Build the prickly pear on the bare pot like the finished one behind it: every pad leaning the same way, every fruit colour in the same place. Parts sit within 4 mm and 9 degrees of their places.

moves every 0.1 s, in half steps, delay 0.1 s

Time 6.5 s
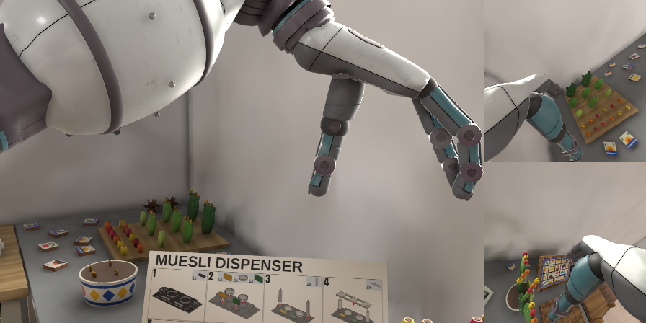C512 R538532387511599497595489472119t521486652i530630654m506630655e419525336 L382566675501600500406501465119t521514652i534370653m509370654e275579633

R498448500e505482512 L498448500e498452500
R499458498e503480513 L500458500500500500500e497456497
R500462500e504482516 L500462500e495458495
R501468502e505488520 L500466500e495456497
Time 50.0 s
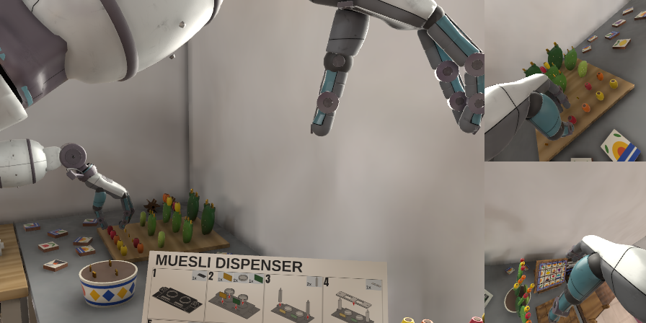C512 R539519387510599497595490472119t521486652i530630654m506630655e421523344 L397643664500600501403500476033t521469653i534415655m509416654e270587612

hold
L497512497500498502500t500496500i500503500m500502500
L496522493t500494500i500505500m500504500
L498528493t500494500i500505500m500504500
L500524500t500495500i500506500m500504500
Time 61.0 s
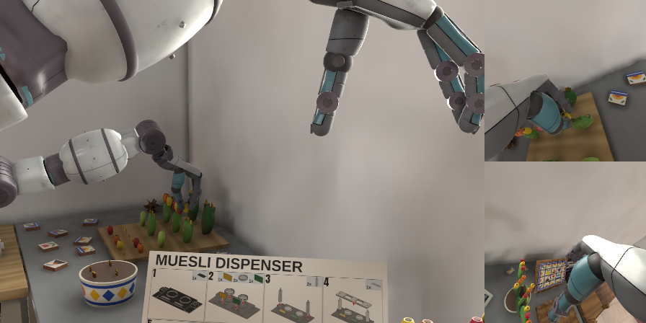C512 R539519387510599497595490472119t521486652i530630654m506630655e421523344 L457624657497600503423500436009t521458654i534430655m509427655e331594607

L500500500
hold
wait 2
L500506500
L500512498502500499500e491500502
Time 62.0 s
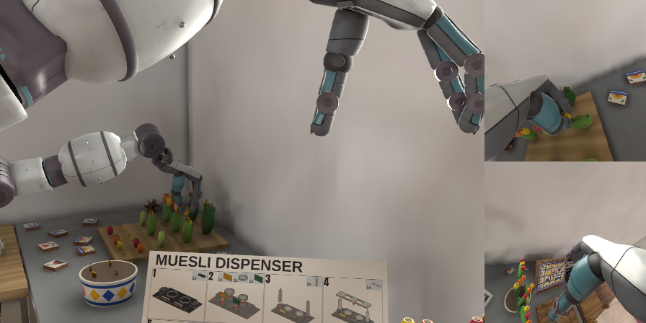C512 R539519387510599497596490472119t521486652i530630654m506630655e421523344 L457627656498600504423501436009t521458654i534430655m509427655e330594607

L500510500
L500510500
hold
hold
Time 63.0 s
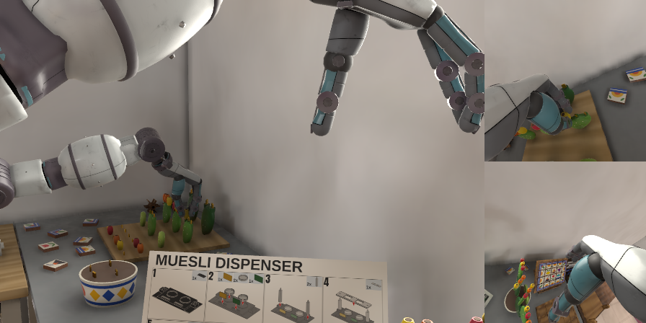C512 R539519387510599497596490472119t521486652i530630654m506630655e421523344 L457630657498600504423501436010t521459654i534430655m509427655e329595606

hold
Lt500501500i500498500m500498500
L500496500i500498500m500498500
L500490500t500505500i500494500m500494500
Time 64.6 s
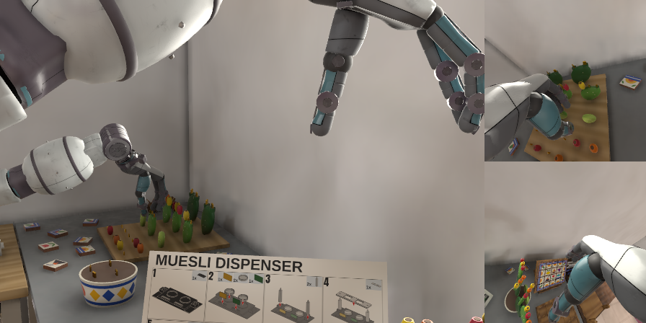C512 R539519387510599497596490472119t521486652i530630654m506630655e421523344 L425629648501600501453501412033t522469654i534415654m509415655e305606597

L456574487500484502500
L479560495500490502500
L490544498
L498524500
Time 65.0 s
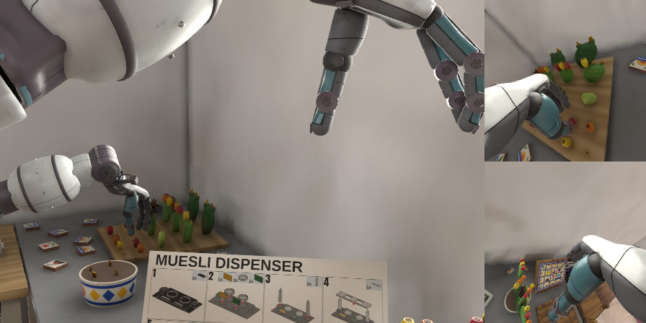C512 R539519387510599497595490472119t521486652i530630654m506630655e421523344 L419641646500600500460500408033t522469654i534415654m509415655e300610591

L498512500
Le497496505
hold
hold
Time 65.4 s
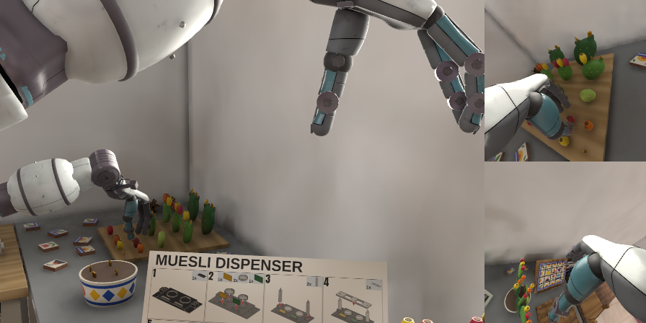C512 R539519387510599497595490472119t521486652i530630654m506630655e421523344 L419643646500600500460500408033t522469654i534415654m509415655e299609592

hold
hold
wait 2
L500510500t500495500i500503500m500504500
L500522500t500494500i500504501m500505500
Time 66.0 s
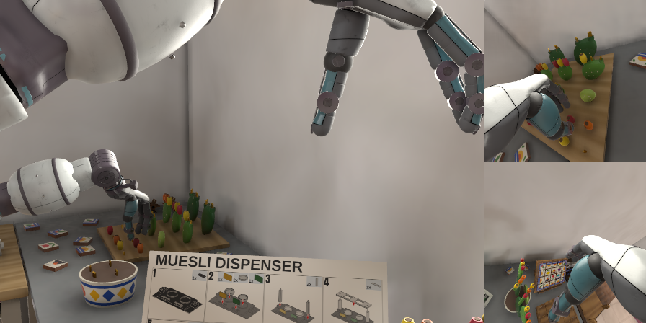C512 R539519387510599497596490472119t521486652i530630654m506630655e421523344 L419643646500600500460500408033t522469654i534415654m509415655e299609591

L499528498t500494500m500506500
L500524500t500494500i500505500m500506500
L500518500500500498500t500495500i500507500m500506500
L500512500t500495500i500507500m500506500
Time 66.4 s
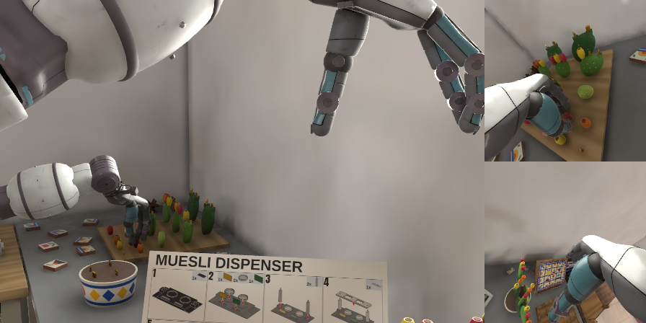C512 R539519387510599497596490472119t521486652i530630654m506630655e421523344 L419648646500600500460500408019t522461654i534420655m509422655e299610590

Lt500495500i500506500m500506500
L500502500t499499500i500507500m500506500
L500502500i500507499m500501499
Li500507499
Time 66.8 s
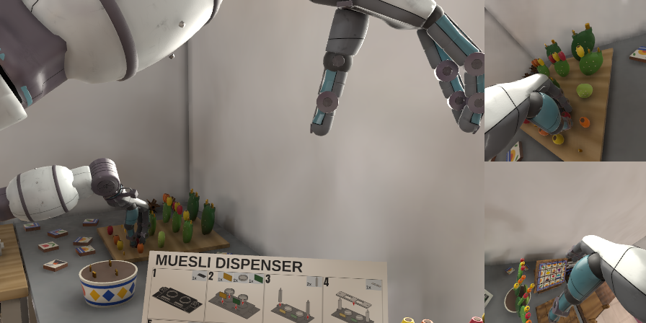C512 R539519387510599497595490472119t521486652i530630654m506630655e421523344 L419649646501600500460500408011t522459654i534428655m510427656e298610589

Lt500494499i499502499m499503499
Lt501490497i499502499m499505499
L500498500t501492498i499501499
L500486500
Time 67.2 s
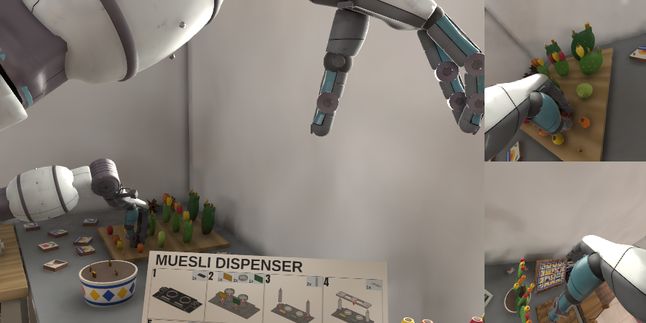C512 R539519387510599497596490472119t521486652i530630654m506630655e421523344 L419649646500600500460500408008t521458654i534430655m509428655e298610589

L502468500500502500500
L515444499500514502500
L531428501500526502500
L552414505501544502500e522456567
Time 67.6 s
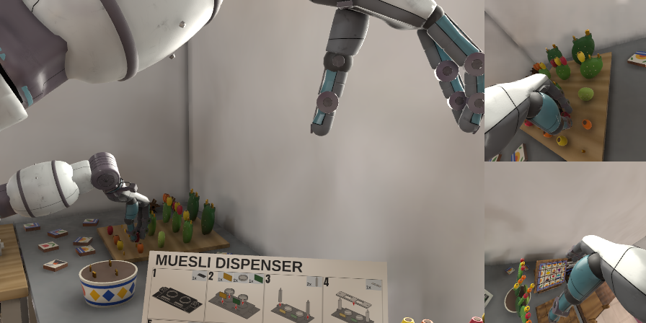C512 R539519387510599497595490472119t521486652i530630654m506630655e421523344 L421641646500600500454500411008t522458654i534430655m509428655e300607594

L571408505501558504500t500493498i499503499
L582408510500562502500
L587420513500562502500
L587444513500556502500t500492498m500505498
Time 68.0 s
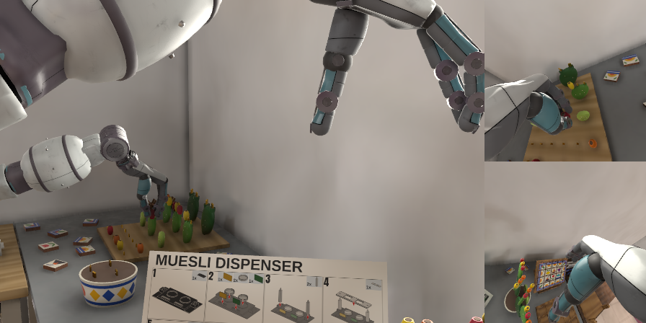C512 R539519387510599497595490472119t521486652i530630654m506630655e421523344 L436622647497600502422499437008t522458654i534430655m509428655e310595610

L583468512500548500500
L578500511500542500500
L571520512500534498500
L551528509500522498500
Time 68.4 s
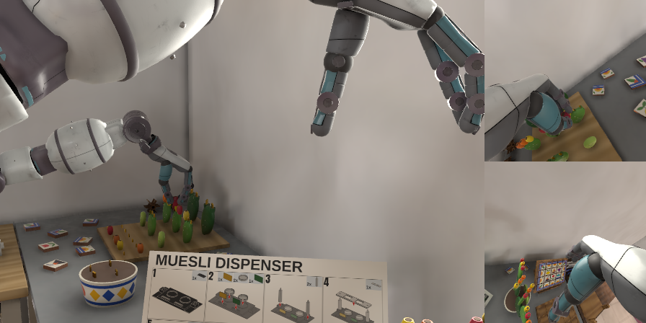C512 R539519387510599497595490472119t521486652i530630654m506630655e421523344 L453618650496600504405498467008t522458654i534430655m509428655e325588615

L528528503500512498500
L512520501
L504510501t499494498m500504498
hold
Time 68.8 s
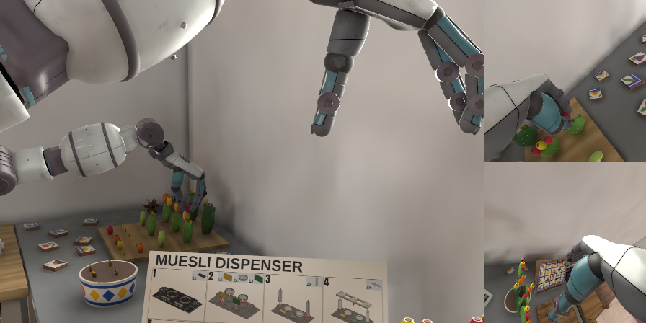C512 R539519387510599497596490472119t521486652i530630654m506630655e421523344 L459623651497600505403498475008t522458654i534430655m509428655e328588615

Lm500504499
hold
L500500500500502500500
L500500500
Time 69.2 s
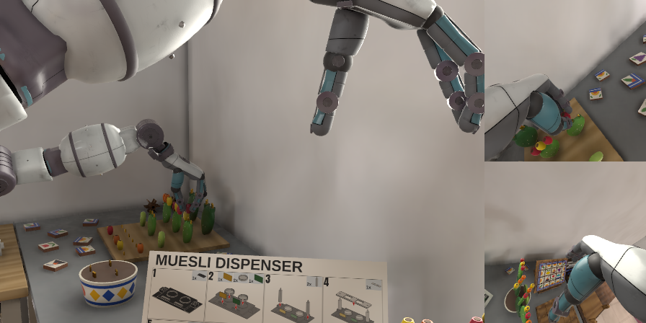C512 R539519387510599497596490472119t521486652i530630654m506630655e421523344 L459623651497600505403499475009t521458654i534431655m509428655e328588615

hold
hold
L500500500498510500500
L500502502498518500500
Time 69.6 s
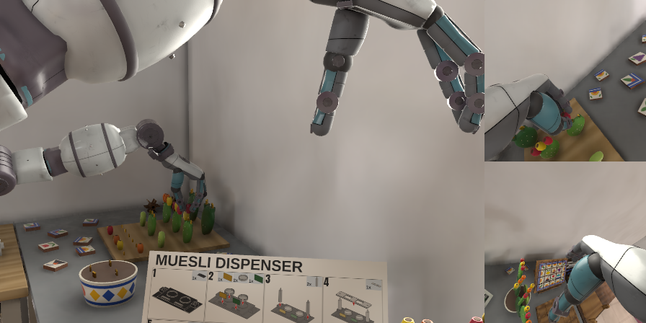C512 R539519387510599497595490472119t521486652i530630654m506630655e421523344 L459623650498600504402499479009t521458654i534431655m509428655e328587615

L499506504
L500510502500504500500
L498512500
L500510500
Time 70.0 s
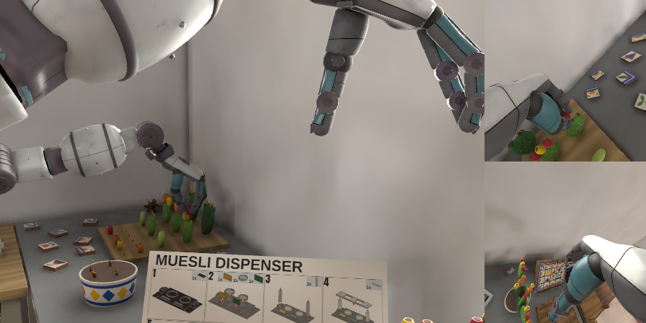C512 R539519387510599497596490472119t521486652i530630654m506630655e421523344 L459625651498600504401499484009t521458654i534431655m509428655e327587616

L500510500
L500510500
L500510500
L500508500
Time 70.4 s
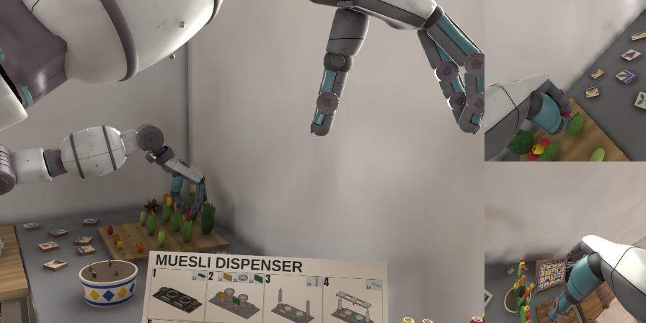C512 R539519387510599497596490472119t521486652i530630654m506630655e421523344 L459627651498600504401499484009t521458654i534431655m509428655e327587615

L500506500
hold
hold
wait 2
L500506500t500497499i500501500m500502499
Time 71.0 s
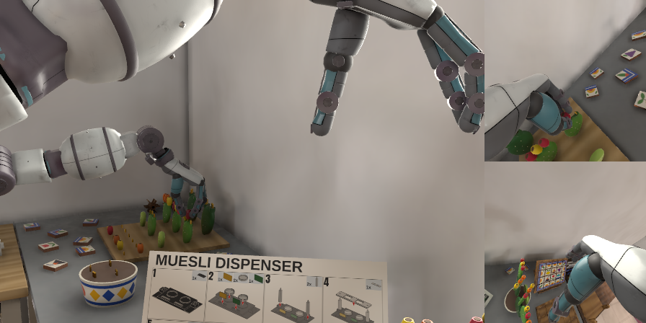C512 R539519387510599497595490472119t521486652i530630654m506630655e421523344 L459628651498600504401499484009t521458654i534431655m509428655e327588615

L500514500t499500500i500501500m500501500
Lt500501500i500499500m500499500
hold
Lt500501500i500498500m500499500
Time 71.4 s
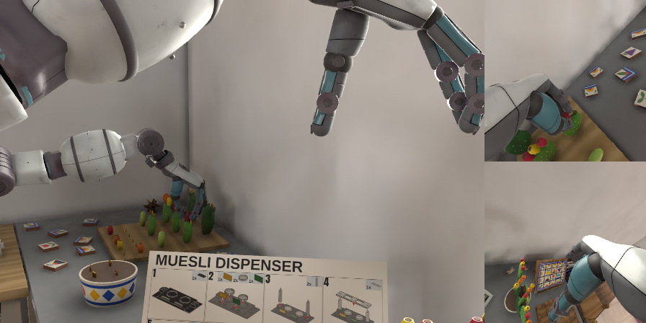C512 R539519387510599497596490472119t521486652i530630654m506630655e421523344 L459630651498600504401499484011t521460654i534430655m509427656e327588614

L500496500i500498500m500498500
L500492500t500505500i500494500m500494500
L500484500t500507500i500490500m500490499
L498474500t500509500i500488500m500490499
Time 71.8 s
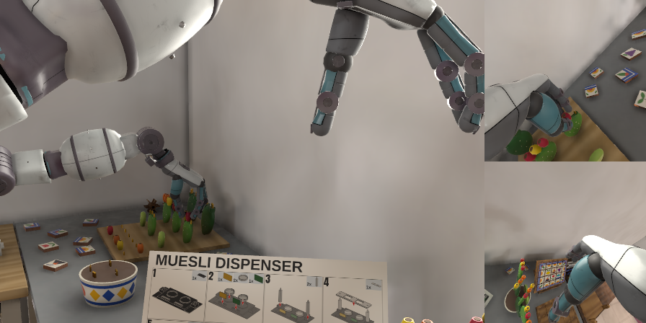C512 R539519387510599497596490472119t521486652i530630654m506630655e421523344 L459628651498600504401499484021t521464654i534424655m509421655e327588615

L496462499t500506499
L489458495498496500500t500502500
L476464490498490500500
L459480484498482500500
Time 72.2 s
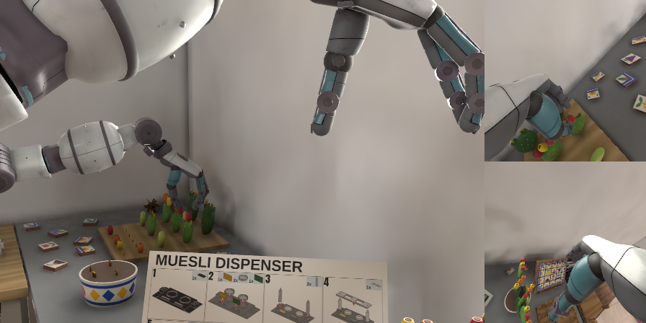C512 R539519387510599497596490472119t521486652i530630654m506630655e421523344 L456620650498600504402499481034t521469654i534416655m509415655e325587616

L442496477498476500500
L427522470498470500500
L418544463498466500500
L416564458498462500500
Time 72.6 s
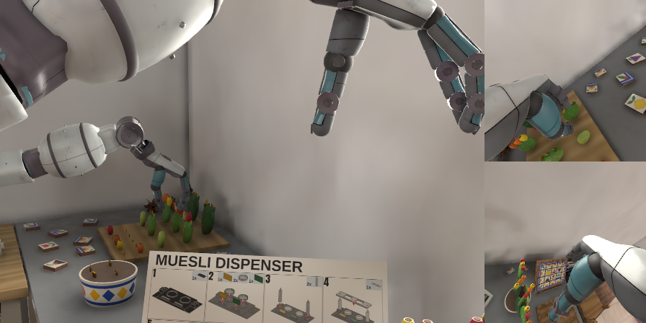C512 R539519387510599497596490472119t521486652i530630654m506630655e421523344 L441623644499600502408500460033t521469654i534415655m509415655e309593613

L419572459498460500500
L430572466498460500500
L447564474498464500500
L467550482500476500500
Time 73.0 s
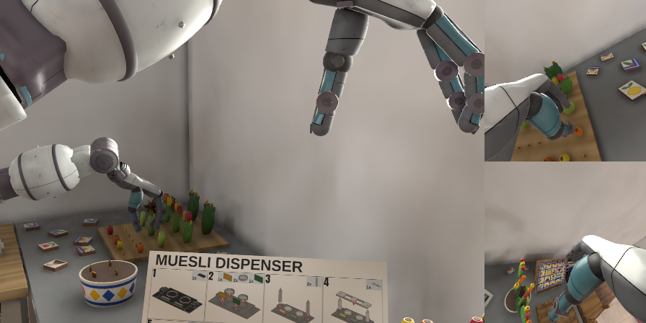C512 R539519387510599497595490472119t521486652i530630654m506630655e421523344 L426637637500600500424500435033t521469654i534415655m509415655e295603600

L484536490500486500500
L493522496
L496512499500498502500
hold
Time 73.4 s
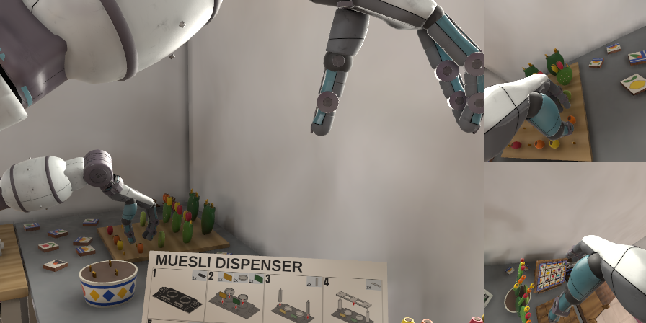C512 R539519387510599497596490472119t521486652i530630654m506630655e421523344 L424643635500600500428500431033t521469654i534415655m509415655e293606596

hold
hold
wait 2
L500512498502498500500t500494500i500504500m500504500
L501524496t500492500i500506500m500505500
